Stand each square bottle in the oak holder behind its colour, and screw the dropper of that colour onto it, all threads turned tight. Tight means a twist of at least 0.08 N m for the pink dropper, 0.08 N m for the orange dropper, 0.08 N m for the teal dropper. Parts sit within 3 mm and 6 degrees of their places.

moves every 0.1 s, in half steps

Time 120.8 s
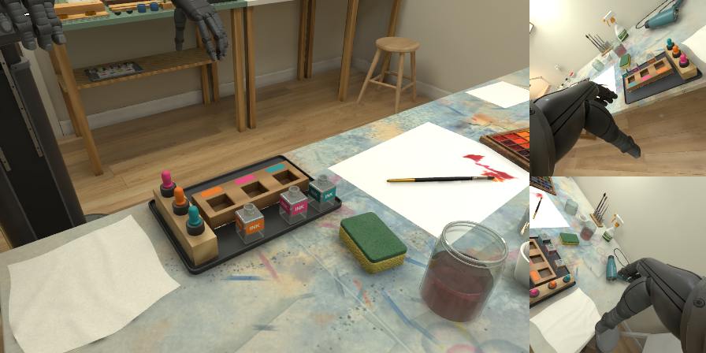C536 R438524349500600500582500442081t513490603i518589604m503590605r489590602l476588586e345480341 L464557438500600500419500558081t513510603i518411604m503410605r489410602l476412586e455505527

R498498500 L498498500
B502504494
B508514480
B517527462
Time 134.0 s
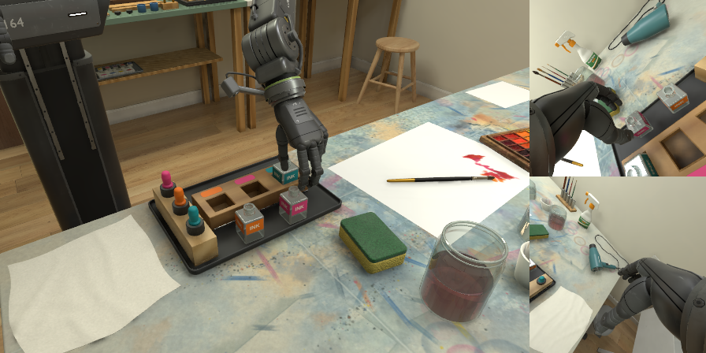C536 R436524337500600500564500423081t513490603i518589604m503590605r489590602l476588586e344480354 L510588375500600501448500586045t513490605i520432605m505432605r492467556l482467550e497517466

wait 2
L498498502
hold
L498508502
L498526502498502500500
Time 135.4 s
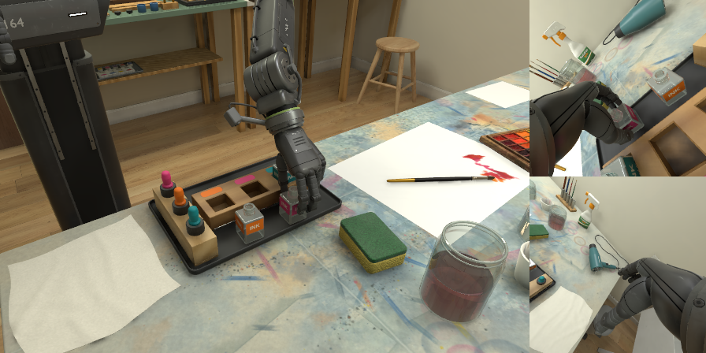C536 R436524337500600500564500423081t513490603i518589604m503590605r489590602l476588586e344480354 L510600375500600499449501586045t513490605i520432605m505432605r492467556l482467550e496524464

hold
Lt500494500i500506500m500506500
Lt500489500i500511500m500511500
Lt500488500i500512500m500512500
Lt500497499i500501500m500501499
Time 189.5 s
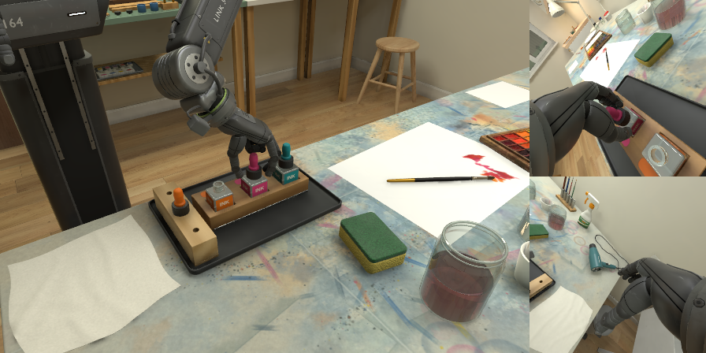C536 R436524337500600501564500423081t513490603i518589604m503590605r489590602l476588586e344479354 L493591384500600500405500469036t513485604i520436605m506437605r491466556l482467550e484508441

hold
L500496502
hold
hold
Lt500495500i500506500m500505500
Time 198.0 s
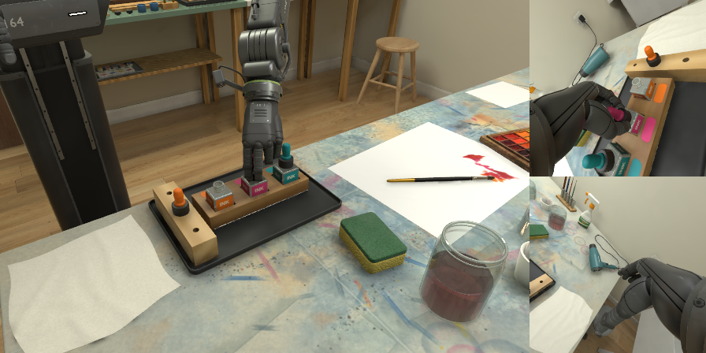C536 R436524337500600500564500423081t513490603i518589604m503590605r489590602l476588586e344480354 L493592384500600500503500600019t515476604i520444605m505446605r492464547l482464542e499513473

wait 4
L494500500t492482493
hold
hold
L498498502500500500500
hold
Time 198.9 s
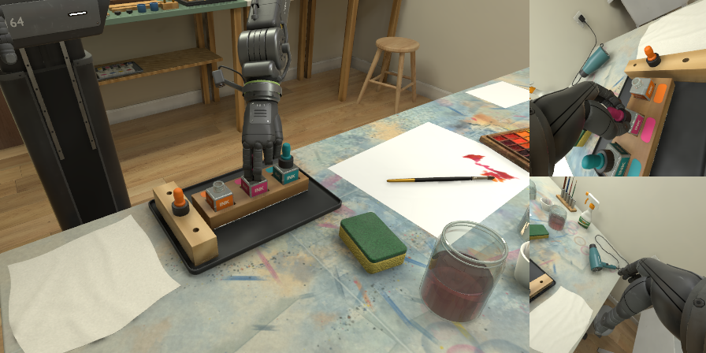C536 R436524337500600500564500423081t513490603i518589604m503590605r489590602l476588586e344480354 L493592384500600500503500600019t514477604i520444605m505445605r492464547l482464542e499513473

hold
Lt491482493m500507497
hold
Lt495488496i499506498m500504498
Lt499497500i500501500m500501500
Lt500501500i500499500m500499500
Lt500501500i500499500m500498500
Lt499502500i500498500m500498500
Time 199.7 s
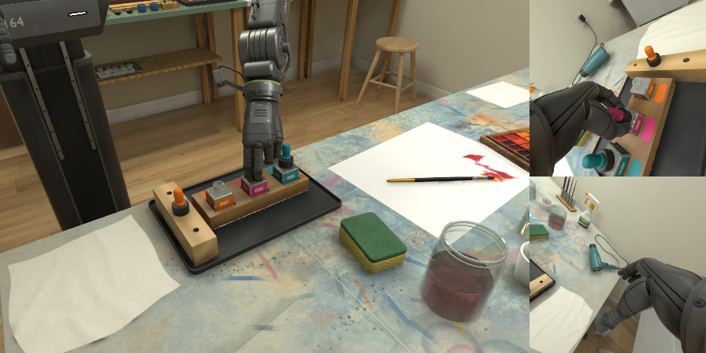C536 R436524337500600500564500423081t513490603i518589604m503590605r489590602l476588586e344480354 L493592384500600500502500600024t515479604i520442605m505443605r492464547l482464542e499513473

L498498502t499502500i500498500m500497500
L498490500t499507500i500494500m500493500r500500501l500500501
L498474500500494500500t499508500i500492500m500491500r500503503l501502503
L498450500500486500500t499507500r500502505l501503504
L498426502500476500500t499504500r500501503l500501503
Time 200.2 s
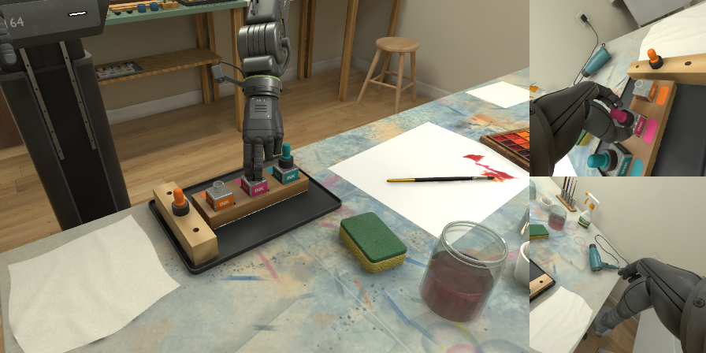C536 R436524337500600500564500423081t513490603i518589604m503590605r489590602l476588586e344480354 L494589384500600500500500600039t514486604i520434605m505435605r492466550l482466545e499512474

L496414502500470500500r500500502l500500502
L490430498500466500500r500500502l500500501
L475456487500464500500l500500501e493474480
L440480467500464500500r500500502l500500501
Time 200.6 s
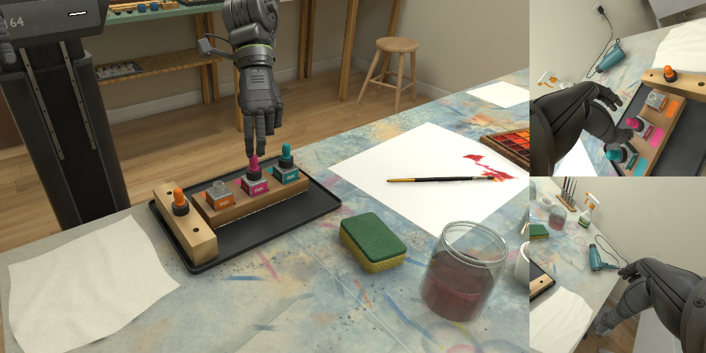C536 R436524337500600500564500423081t513490603i518589604m503590605r489590602l476588586e344480354 L492577383500600500482500598042t513488604i520433605m505434605r492466553l482467547e499506476

L407494444500464498500r500500502l500500501
L376508428500464498500l500500501
L370522424500466500500r500500502l500500501e454516372
L389530435498472500500e455522390
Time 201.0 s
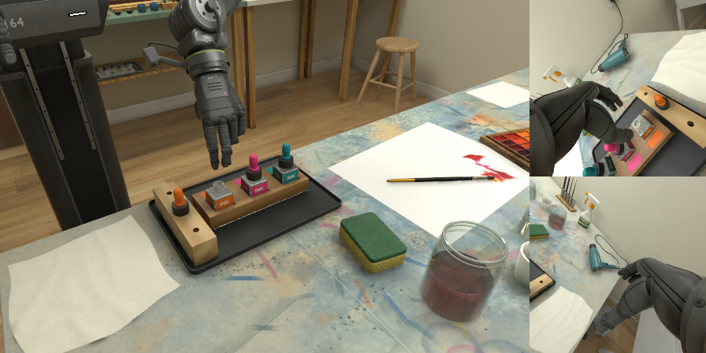C536 R436524337500600500564500423081t513490603i518589604m503590605r489590602l476588586e344480354 L476578373500600501463499593042t513488604i520433605m505434605r492466555l481467549e495507460

L420532454498480500500l501500501
L449530472498486500500
L467522484
hold
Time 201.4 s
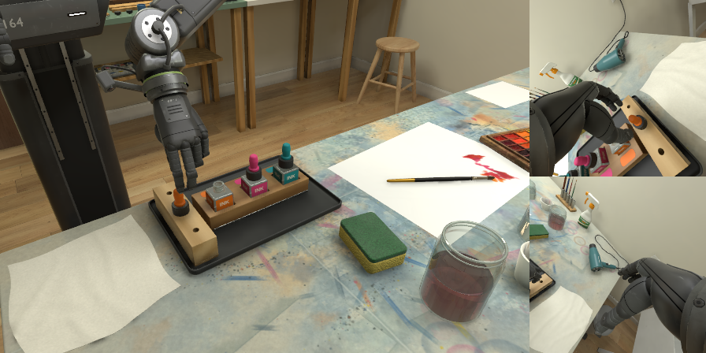C536 R436524337500600500564500423081t513490603i518589604m503590605r489590602l476588586e344480354 L465583367500600501454500589042t513488604i520433605m505434605r492466556l482467549e489510449

hold
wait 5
L502498502
hold
hold
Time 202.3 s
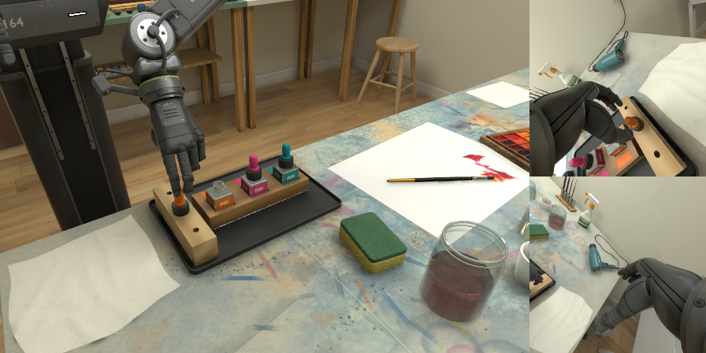C536 R436524337500600500564500423081t513490603i518589604m503590605r489590602l476588586e344480354 L464584366500600500454500589042t513488604i520433605m505434605r492466556l482467549e489511448

hold
L502518504
L502536504500498500500
L502554504
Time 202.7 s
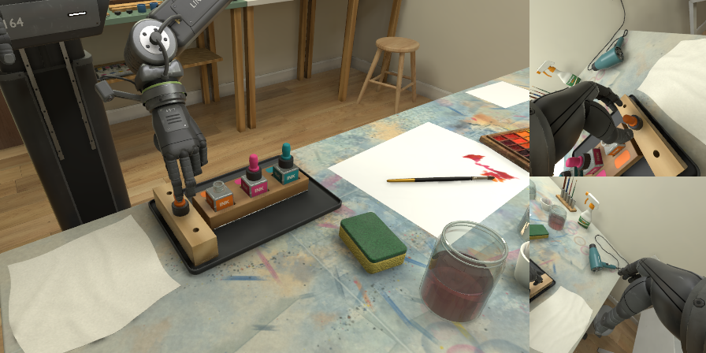C536 R436524337500600500564500423081t513490603i518589604m503590605r489590602l476588586e344480354 L465586366500600500453500589042t513488604i520433605m505434605r492466556l482467549e489513448

L500558502
L500550502
L500536502e494518490
L498520502e496510494
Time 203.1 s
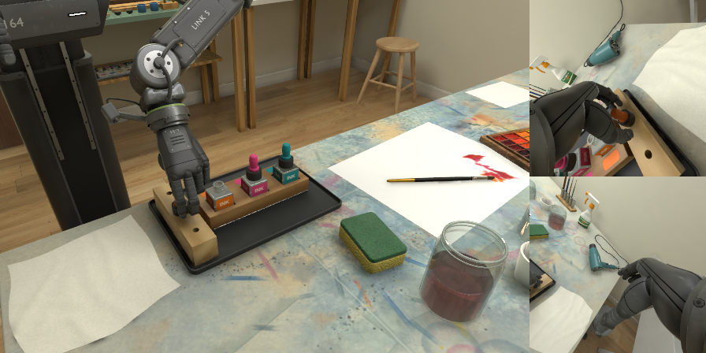C536 R436524337500600500564500423081t513490603i518589604m503590605r489590602l476588586e344480354 L465595366500600500453500588042t513488604i520433605m505434605r492466556l482467549e488518447

L498510502e496504494
hold
hold
hold
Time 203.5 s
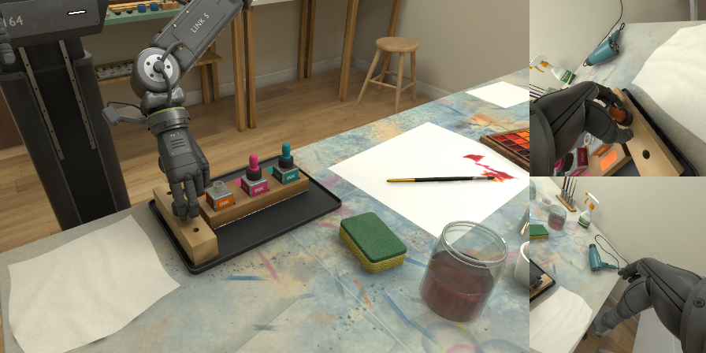C536 R436524337500600500564500423081t513490603i518589604m503590605r489590602l476588586e344479354 L465596366500600500453500588042t513488604i520433605m505434605r492466556l482467549e488518446

L500498502
Lt499494500i500506500m501505500
Lt499489500i500511500m501511500
Lt500488500i500512500m500511500
Lt500489500i500509500m500511500
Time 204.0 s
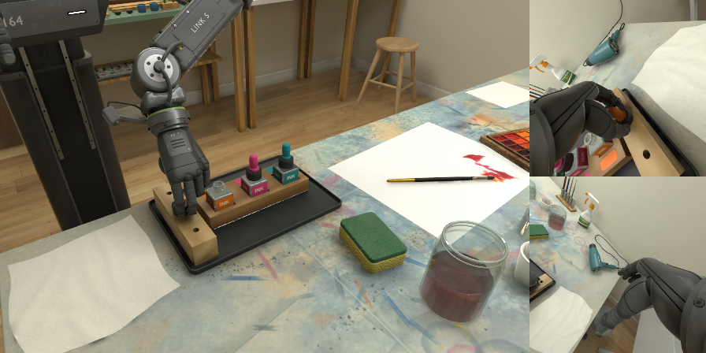C536 R436524337500600500564500423081t513490603i518589604m503590605r489590602l476588586e344479354 L465596366500600500453500588022t512479605i520444606m505444605r492466556l482467549e488518446

Lt500501500i500506500m500505500
Lt500499499i499503499m500499500
Lt501490497i499505498m500502498r500500499
Lt503480494i498507497m499506497r500500497l500500498
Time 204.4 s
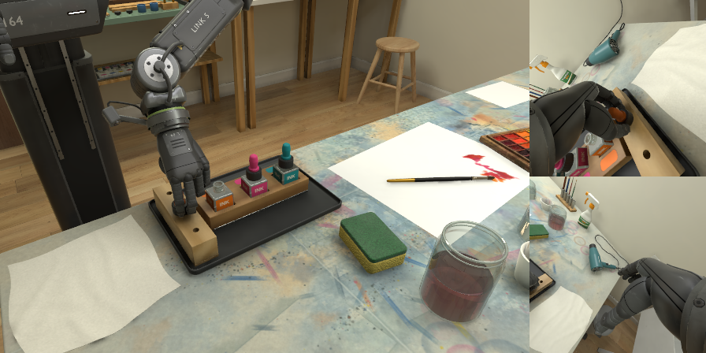C536 R436524337500600500564500423081t513490603i518589604m503590605r489590602l476588586e344479354 L465596366500600500453500588020t512479604i520445606m505446605r492466555l482467549e488518447

Lt503477493i498511497m499509497
hold
L500488502500490500500t503480494i498513496r500500498l500500498
L500470502500472500500r500500498
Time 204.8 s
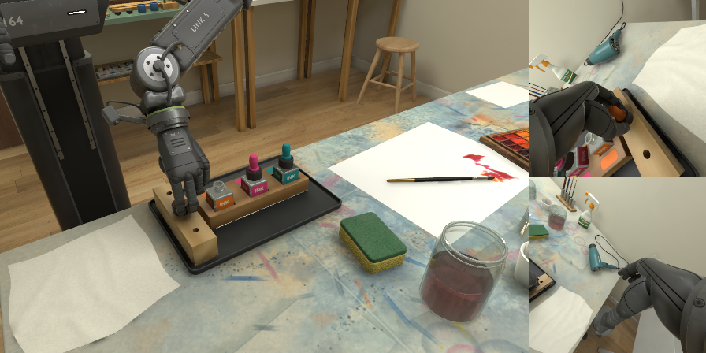C536 R436524337500600500564500423081t513490603i518589604m503590605r489590602l476588586e344479354 L465595366500600500451500587018t512477604i520445606m505448605r492466552l482467547e488518446

L498442502500446500500r500500498l501499498
L498412502500418500500e466444456
L500404504500398500500r500500498l500499498e445410439
L504414506500388498500e424394427
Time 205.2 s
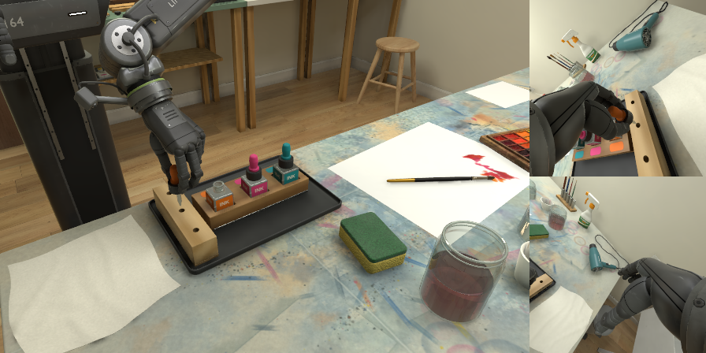C536 R436524337500600500564500423081t513490603i518589604m503590605r489590602l476588586e344479354 L465583366499600500418499557018t512477604i520445606m505448605r492466550l482465545e484511441

L525438517500382498500e419398436
L556464533500380498500r500499498l500500498e428416451
L574480543500392498500e444440467
L572490541500416498500e467464484
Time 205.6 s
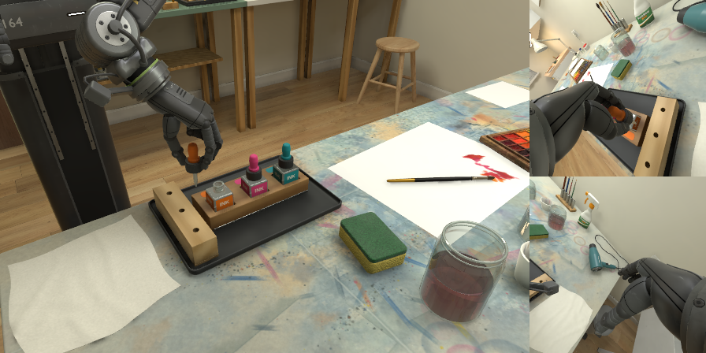C536 R435524337500600500564500423081t513490603i518589604m503590605r489590602l476588586e344479354 L473577371499600500400499498018t512477604i520445606m505448605r492466548l482465543e473496433

L556494531500442498500
L537496522500462498500r499499499
L523498515500476500500
L510502510
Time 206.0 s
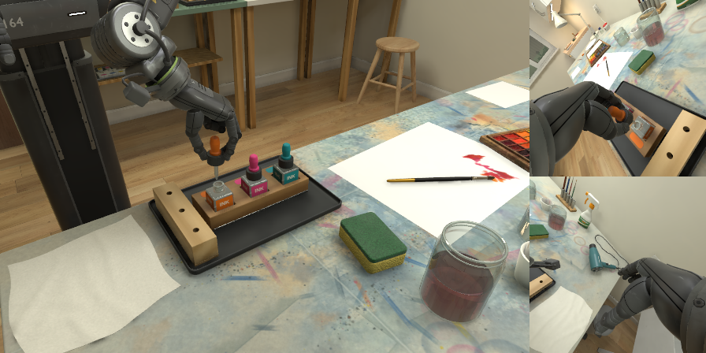C536 R436524337500600500564500423081t513490603i518589604m503590605r489590602l476588586e344479354 L479577374500600500403500476018t512477604i520445606m505448605r491465547l482465542e472494433

hold
hold
hold
hold
L500500504500512498500
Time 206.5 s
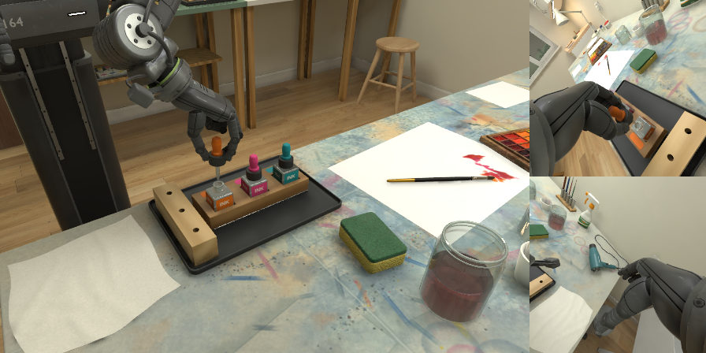C536 R436524337500600500564500423081t513490603i518589604m503590605r489590602l476588586e344479354 L479577374500600500403500475018t512477604i520445606m505448605r491465547l482465542e472495433

L500498504500526496500
L500498504498546496500e511478518
L500498504498560496500
L498498504496572496500t502480494r500499500e532482539
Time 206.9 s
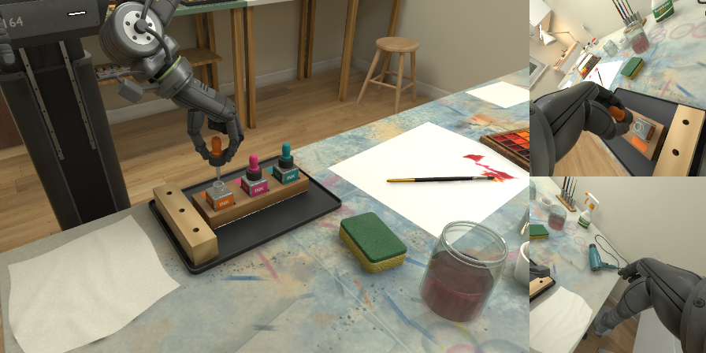C536 R436524337500600500564500423081t513490603i518589604m503590605r489590602l476588586e344479354 L479577374502600499400502500018t512477604i520445606m505448605r491465547l482465542e473492435

L500498504496576496500e544494548
L498498504496576496500e553506556
L498498504496576496500e563524565
L498500506496576496500e569546571
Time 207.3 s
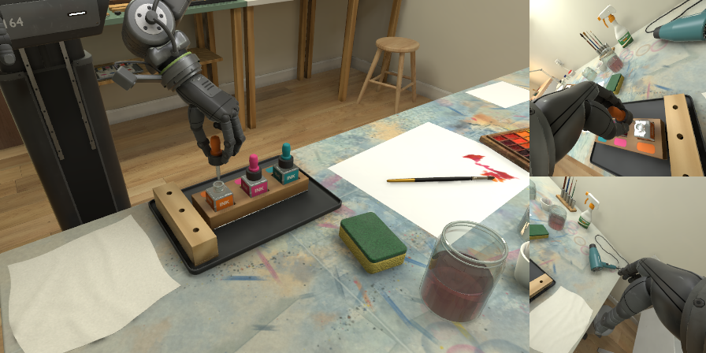C536 R436524337500600501564500423081t513490603i518589604m503590605r489590602l476588586e344480354 L479577374503600496409504542018t511477604i520445606m505448605r491464547l482465542e481492443

L498498504496576494500e568552575
L500498504494576494500e560548575
L502498504494576494500e550540574
L500498504496576496500
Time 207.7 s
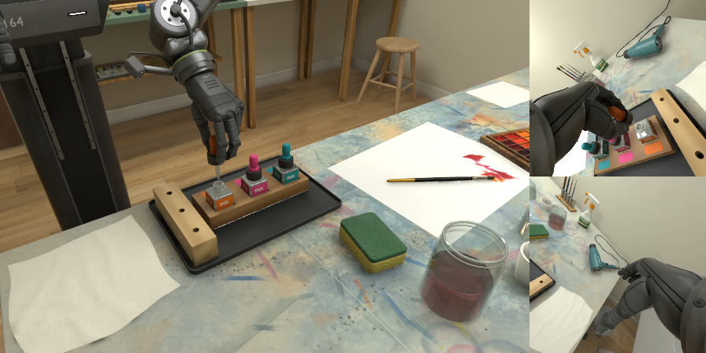C536 R436524337500600500564500423081t513490603i518589604m503590605r489590602l476588586e344479354 L479577375504600492435508576018t511477604i520445606m505448605r491464547l482465542e491499456

L500498504496574496500
L500498504496560496500e524524549
L500498504496544498500
L500500504498528498500
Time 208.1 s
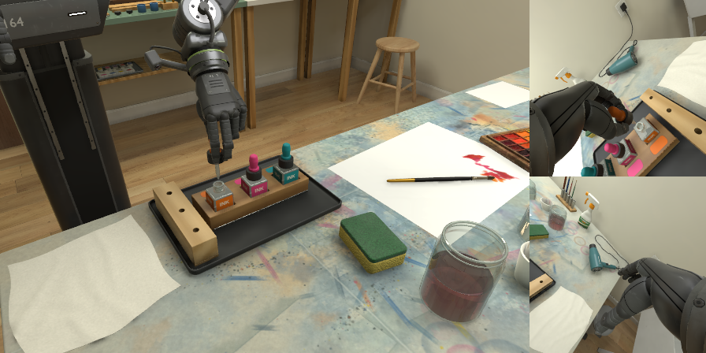C536 R436524337500600500564500423081t513490603i518589604m503590605r489590602l476588586e344480354 L479577375503599489464511593018t511477604i520445606m505448605r491464547l482465542e495502464

L500498502498518500500
hold
hold
L498500502500502500500
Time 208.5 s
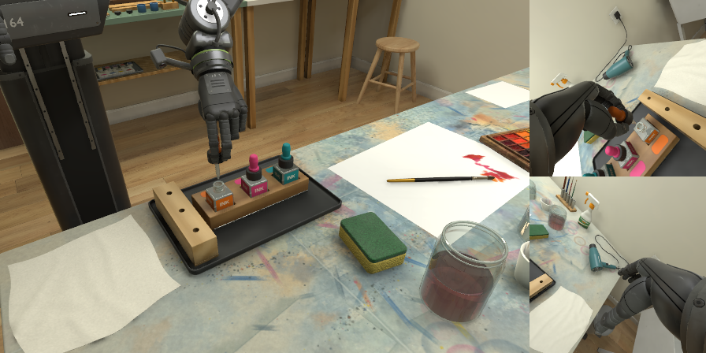C536 R436524337500600500564500423081t513490603i518589604m503590605r489590602l476588586e344480354 L479577375502599489469511594018t511477604i520445606m505448605r491464547l482465542e496503466

L500500502
hold
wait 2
L498500500502500498500
L498504500504500498500
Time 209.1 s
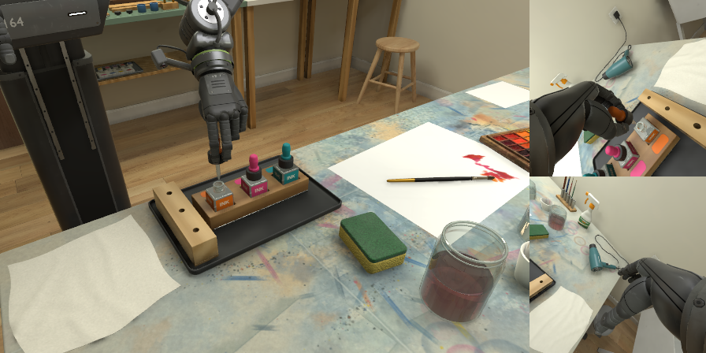C536 R436524337500600500564500423081t513490603i518589604m503590605r489590602l476588586e344480354 L480577375502599489470511595018t511477604i520445606m505448605r491464547l482465542e496503466

L498508500
L498510500
L498512502
L498512502
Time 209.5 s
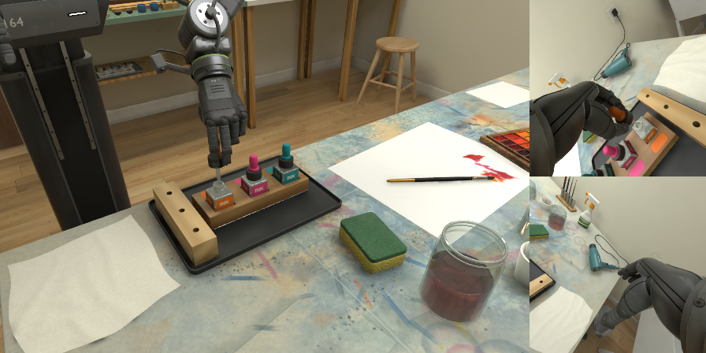C536 R436524337500600500564500423081t513490603i518589604m503590605r489590602l476588586e344479354 L480579375503600491470510595018t511477604i520445606m505448605r491464547l482465542e496503464

L498514502
L498514502
L498514502
L498514502
